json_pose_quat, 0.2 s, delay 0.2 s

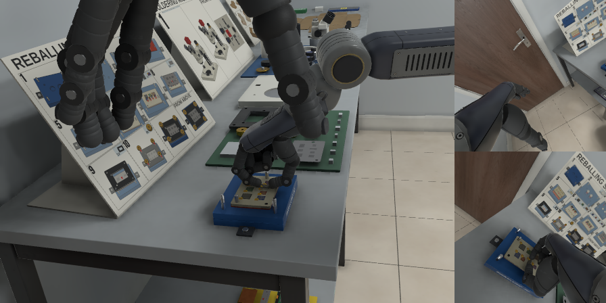R 433 -112 26, 3 0 -100, 100 3 3, 3, tips 18 33 107, 18 59 108, 6 44 64, -10 42 58, -22 41 52. L 362 290 302, 0 0 -100, -100 0 0, 96, tips 15 12 123, 21 -106 124, 4 -106 125, -13 -107 122, -28 -104 102. Base. Camera 272 521 390, 30 -86 -41, -95 -29 -9
{"right": {"position": [0.433, -0.112, 0.026], "rotation": [0.009, 0.697, 0.717, 0.008], "gripper": 0.003, "thumb": [0.018, 0.033, 0.107], "index": [0.018, 0.059, 0.108], "middle": [0.006, 0.044, 0.064], "ring": [-0.010, 0.042, 0.058], "little": [-0.022, 0.041, 0.052]}, "left": {"position": [0.362, 0.290, 0.302], "rotation": [0.000, 0.707, -0.707, -0.001], "gripper": 0.096, "thumb": [0.015, 0.012, 0.123], "index": [0.021, -0.106, 0.124], "middle": [0.004, -0.106, 0.125], "ring": [-0.013, -0.107, 0.122], "little": [-0.028, -0.104, 0.102]}, "base": [0.000, 0.000, 0.000]}

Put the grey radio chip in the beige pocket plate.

{"right": {"position": [0.433, -0.111, 0.024], "gripper": 0.000, "thumb": [0.018, 0.037, 0.105], "index": [0.019, 0.055, 0.106], "ring": [-0.010, 0.041, 0.058], "little": [-0.021, 0.041, 0.053]}}
